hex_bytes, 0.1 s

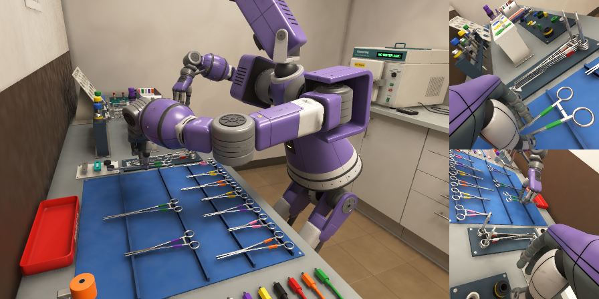R -170 295 1229, 0 100 0, -39 0 -92, 28, tips 15 25 125, 24 68 125, 6 68 125, -10 40 66. L -246 390 836, 0 100 0, 39 0 -92, 14, tips 15 -30 124, 24 -59 125, 6 -58 125, -10 -41 57. Base. Camera 462, 1 37 93, 100 -3 0

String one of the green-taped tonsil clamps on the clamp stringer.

800800800800800800B488008008008008008008008008008008008008967387887FF7FE7F0FFF800800800800800800800800800800800800800800800
